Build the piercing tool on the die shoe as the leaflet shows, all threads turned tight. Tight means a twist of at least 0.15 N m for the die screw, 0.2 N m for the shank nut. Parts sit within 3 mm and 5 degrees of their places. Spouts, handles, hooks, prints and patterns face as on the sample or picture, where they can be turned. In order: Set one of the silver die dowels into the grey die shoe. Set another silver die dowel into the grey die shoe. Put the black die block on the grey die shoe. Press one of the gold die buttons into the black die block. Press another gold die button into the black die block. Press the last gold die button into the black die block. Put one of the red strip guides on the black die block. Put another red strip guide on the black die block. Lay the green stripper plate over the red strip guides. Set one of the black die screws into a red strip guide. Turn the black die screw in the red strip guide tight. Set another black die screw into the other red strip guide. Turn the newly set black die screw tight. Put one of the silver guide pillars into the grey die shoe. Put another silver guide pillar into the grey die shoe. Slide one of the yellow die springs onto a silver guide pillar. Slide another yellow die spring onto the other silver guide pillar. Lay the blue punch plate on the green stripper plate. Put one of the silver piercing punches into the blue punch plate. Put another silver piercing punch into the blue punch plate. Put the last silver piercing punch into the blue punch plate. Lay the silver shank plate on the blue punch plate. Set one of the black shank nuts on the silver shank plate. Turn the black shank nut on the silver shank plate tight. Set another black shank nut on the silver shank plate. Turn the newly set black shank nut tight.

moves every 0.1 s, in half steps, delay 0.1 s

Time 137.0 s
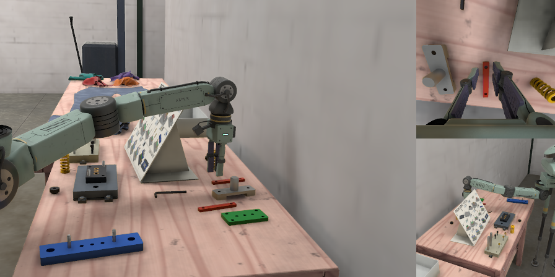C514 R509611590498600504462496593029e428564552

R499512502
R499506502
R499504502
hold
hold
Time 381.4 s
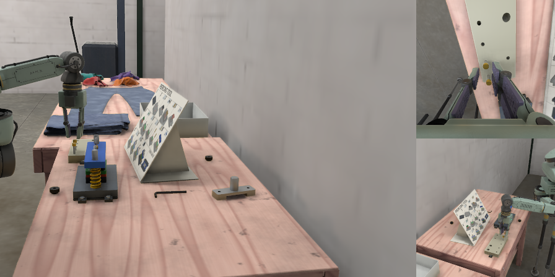C514 R385599644500600500600500502026e320558585

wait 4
R502506501
R502510501
R500516500
R500520500
R500520500
R500514500
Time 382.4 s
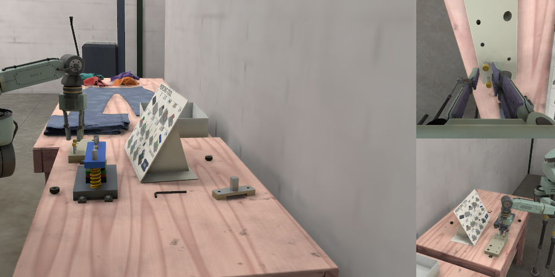C514 R385602644500600500600500502026e319560585

hold
hold
R500500500500500500482
hold
hold
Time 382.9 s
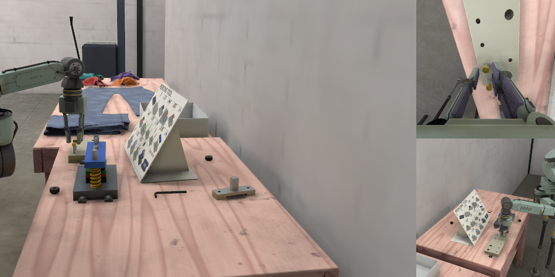C514 R385604644500600500600500502026e319561585

hold
hold
hold
R500500500500500500495
hold
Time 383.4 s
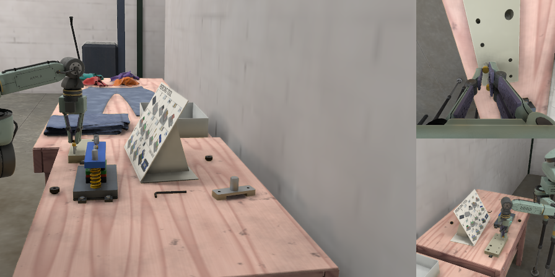C514 R385604644500600500600500502012e319561585

R500498500500500500504
R500490500
R500478500e504484498
R501456498e508472496
R503438495e511466495
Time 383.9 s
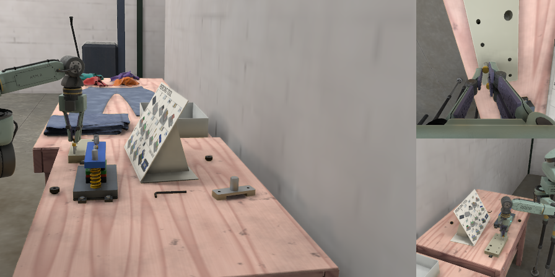C514 R385603644500600500600500502012e319560585

R509424484e512462494
R515420469500502500500e511458491
R524420449500504500500e508458489
R533420433500506500500e508458486
R537428423e509470491
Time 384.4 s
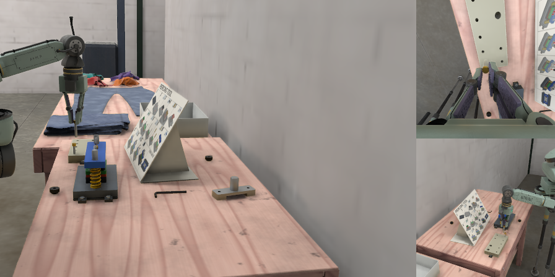C514 R387585640500600500600500501012e322550583

R541434419497506500500e512480496
R545446412497508500500e513488502
R545460409498508499500e514496508
R547476406498506499500
R548490404498506499500e516502512
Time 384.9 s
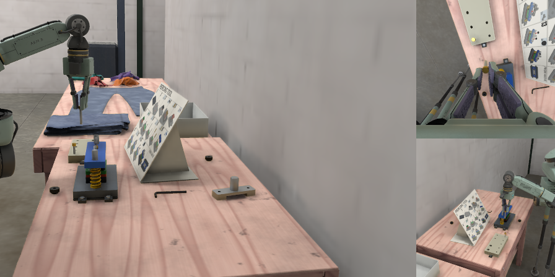C514 R398567617500600501600500495012e324545582

R550498403497508500500
R551500401497508500500e527502517
R548502402497508500500
R547504406498506499500e536500518
R541512419498506499500
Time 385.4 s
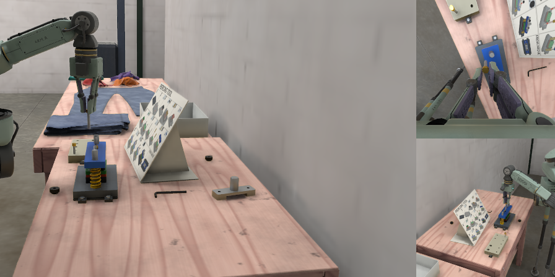C514 R410566594500600500599500489012e330544585

R536522432
R522532455498502499500e513500506
R514538473498502499500e497496498
R505532489e492498494
R502522497e494502498
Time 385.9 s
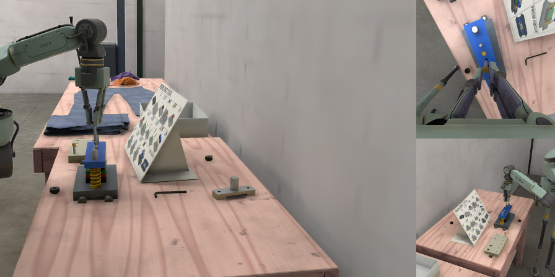C514 R418572576500600500599500485012e335543587

R500512500
R499506502
hold
hold
hold
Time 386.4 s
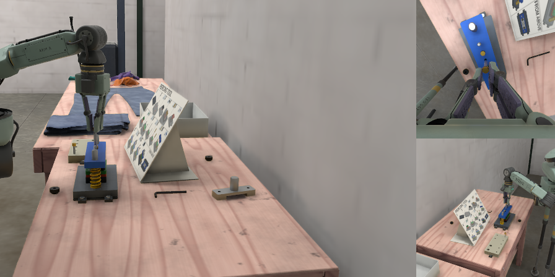C514 R418575576500600500599500485012e334544587

R500502500
R500508503
R500512503
R499512502
R498510499
R500510500
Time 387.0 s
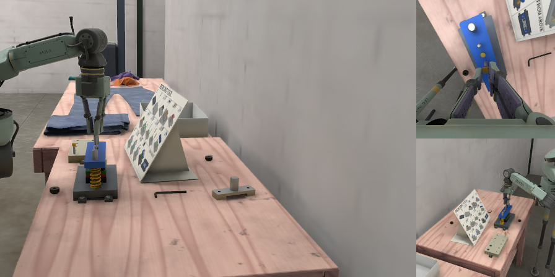C514 R418577577500600500599500485012e333545587

R500512500
R500512500
R500514500
R500516500
R500518500e497502498
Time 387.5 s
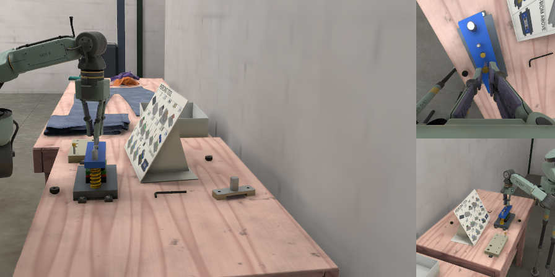C514 R418580576501600500599499485012e333547588

R500518500
R500520500
R500522503
R500522503
R500520500
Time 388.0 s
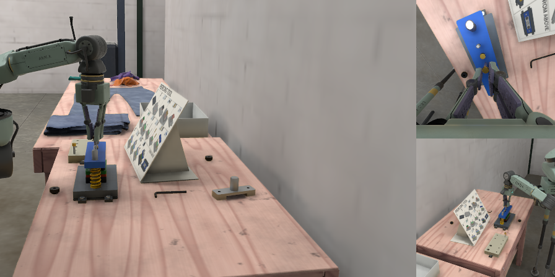C514 R418582576501600500599499485012e332547588

R500520500
R500522500
R500522500
R500522500
R500522500
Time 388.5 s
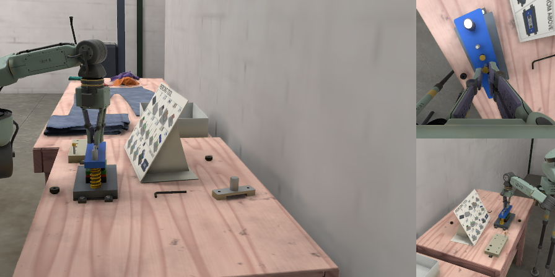C514 R418585576501600500599499485012e332549588

R500522500
R500522500
R500522500
R500520500e496502499
R500520500
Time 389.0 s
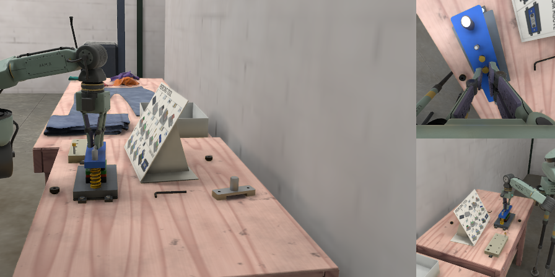C514 R418588576501600500599499485012e332551589

R499522502
R499522502
R500500500
R500496500
hold
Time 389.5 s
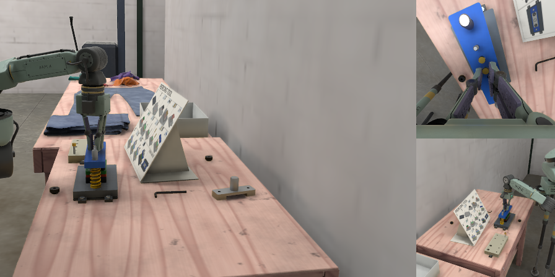C514 R419590576500600500599500485012e331551589

hold
hold
hold
R500500500
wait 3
R500500500500500500510
R500500500500500500508
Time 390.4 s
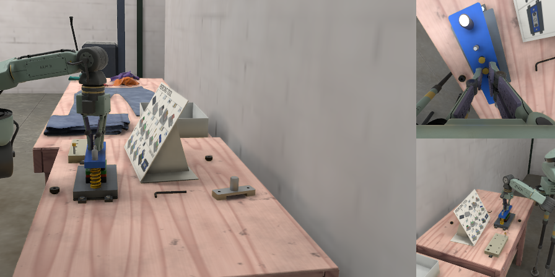C514 R419590576500600500599500485012e332551589

hold
hold
R500498500
R500490500
R498482499
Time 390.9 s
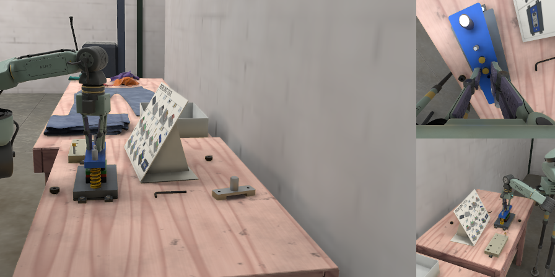C514 R419590576500600500599500485020e332551589

R498480499
R500482500
R500488500
hold
R500500500
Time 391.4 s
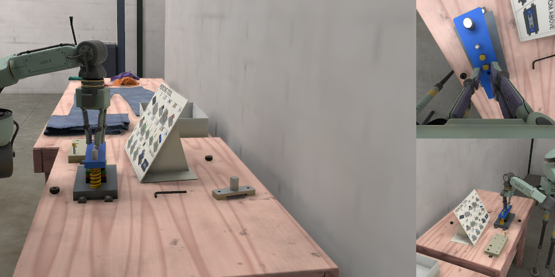C514 R418585576500600500599499485020e332550589

R500502500500500500480
hold
R500500500
hold
hold
hold
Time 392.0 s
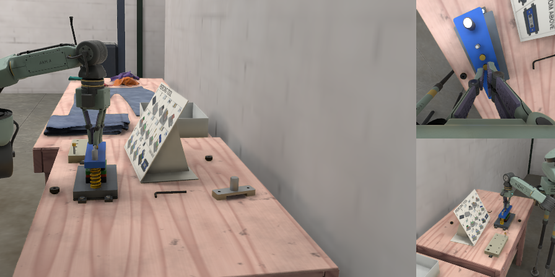C514 R418585576500600500599499485002e332550589

R500502500
R500506500
R500512500
R500514500e498500499
R500514500
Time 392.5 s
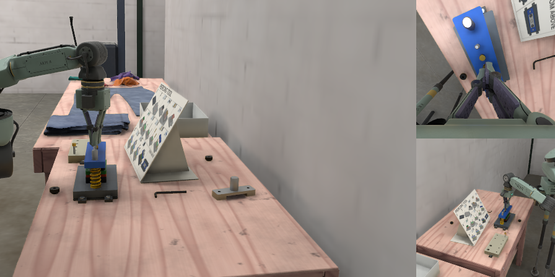C514 R418587576500600500599500485000e332550589

R499516502
R499522502
R499528502
R499534502
R499540502
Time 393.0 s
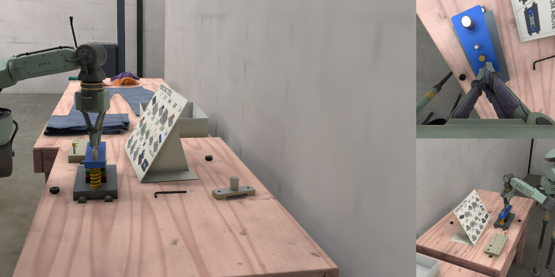C514 R418587576501600500599499485000e332550589

R499544502498500503500
R499546502
hold
hold
R499532502
R497516500e498502499
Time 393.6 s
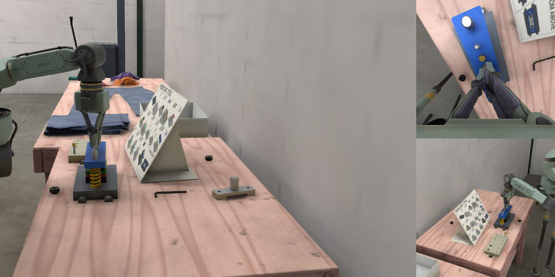C514 R418588576502600502599498485000e332551589

R498502499e498494496
R498488499499500502517
R498486499499500502500
R502490501
hold
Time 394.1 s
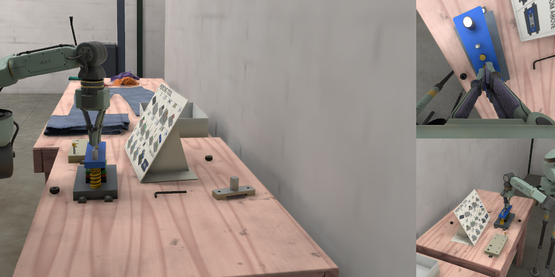C514 R418586576500600500599500485002e332549588

hold
hold
hold
R499502502
hold
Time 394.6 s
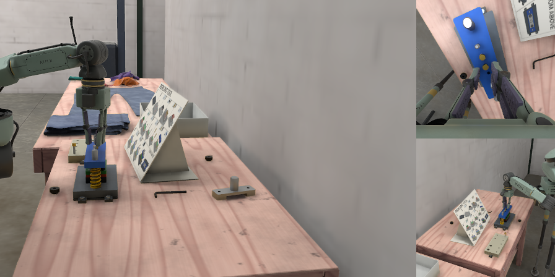C514 R419585576500600500599500485023e332549588

hold
hold
R500506500
R500514500
R500518500
R500516500
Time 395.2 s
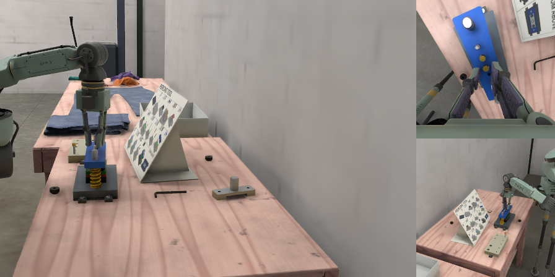C514 R418587576500600500599500485023e332550589

R500510500
hold
hold
R500500500500500500485
hold
hold
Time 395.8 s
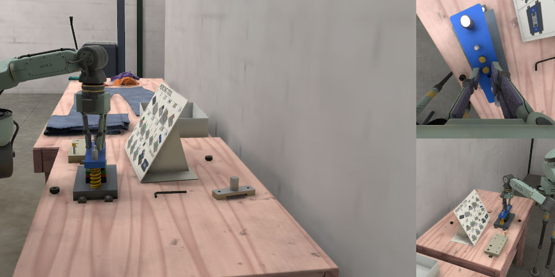C514 R418589576500600500599500485023e332551589

hold
hold
hold
hold
hold
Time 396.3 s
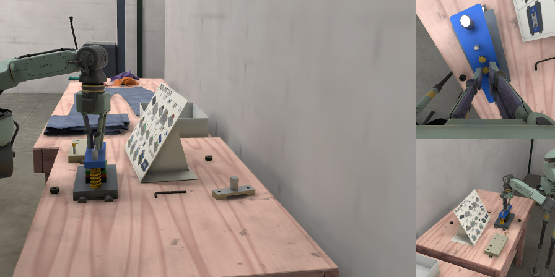C514 R418589576500600500599500485012e332551589

hold
R499496502
R500492500
R500490500504500501500
R501490498508500503500
hold
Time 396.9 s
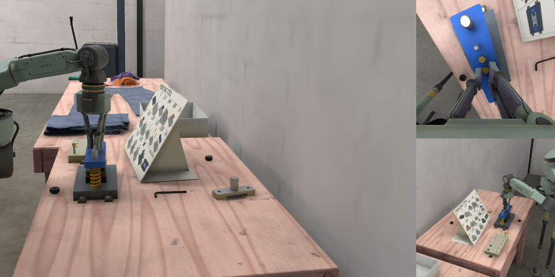C514 R418589576500600500599500485012e332551589

hold
hold
R500496500
R500498500e498492496
R500502500
R500506500
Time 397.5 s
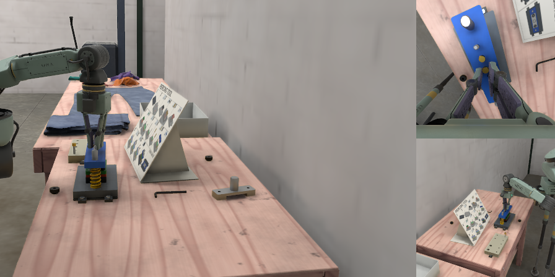C514 R419589576499600502599502485012e333549589

R500510500
R500514500
R500518500
R500520500
R500520500
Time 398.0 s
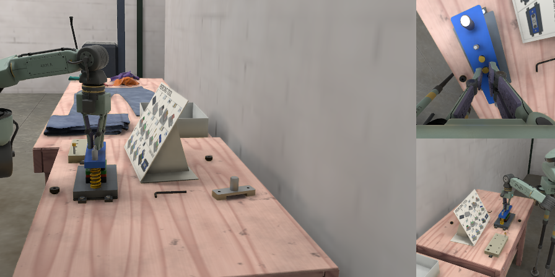C514 R419589576499600503599502485012e333549589

R500518500
R500516500
hold
hold
R502500501500500500500
hold
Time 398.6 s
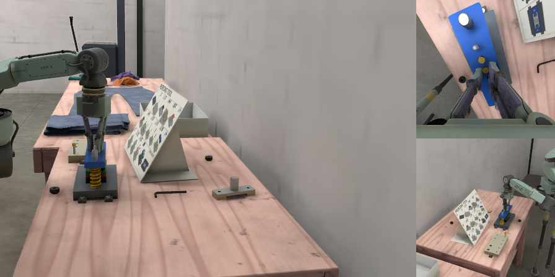C514 R419591576499600503599502485012e333550589

hold
hold
R500500500
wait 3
R500500500500500500510
R500500500500500500508
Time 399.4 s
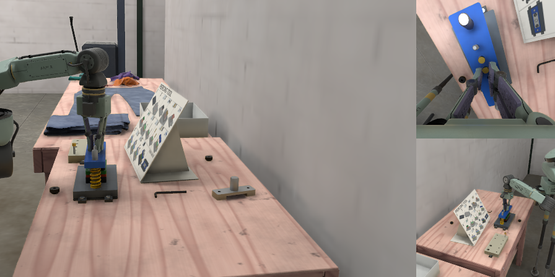C514 R419591576499600503599502485012e333550589

hold
hold
hold
R500498500
R500494500500500500504
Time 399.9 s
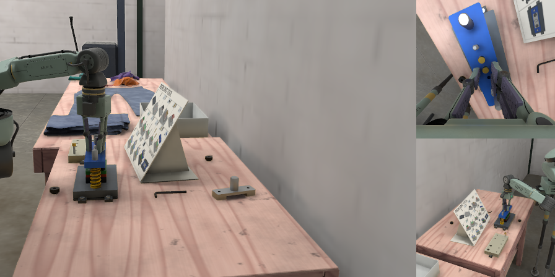C514 R419591576499600503599501485022e333550589

R499478502
R499456502
R493446510499498502500e501478491
R487452522499496502500e494482488
R476470544500494500500e479498488
